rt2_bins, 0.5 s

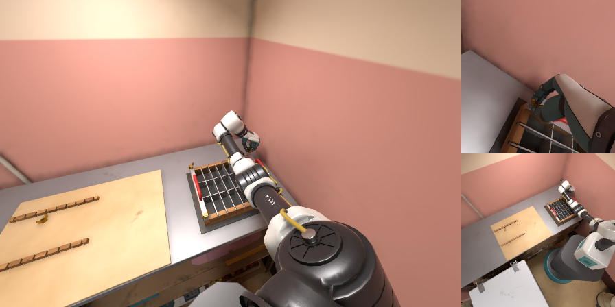R 470 -633 95, -1 -2 -100, -41 -91 3, 8, tips 15 34 124, 24 55 126, 6 59 126, -10 43 56, -22 42 51. Base. Head -45 38. Camera 67 -67 630, 53 -56 -64, -71 -70 2

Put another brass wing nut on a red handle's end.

0 127 128 126 128 128 128 255 128 128 128 128 128 128 128 128 128 128 128 128 128 128 128 128 128 128 128 128
